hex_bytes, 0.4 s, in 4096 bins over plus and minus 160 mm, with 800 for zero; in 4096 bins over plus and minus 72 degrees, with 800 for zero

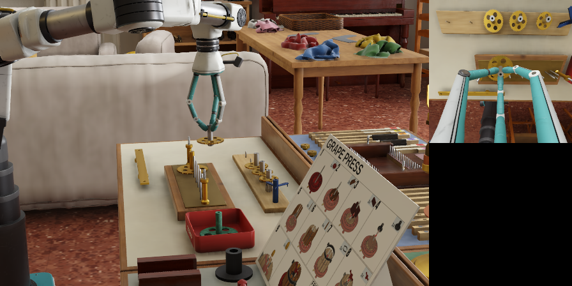R -19 454 1860, 1 100 0, -36 1 -93, 9, tips 0 -10 199, 9 6 200, -10 6 200. Camera 616, 0 26 97, 100 2 0

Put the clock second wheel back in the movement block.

74D98987C800800800FFF800800800800800800800800800
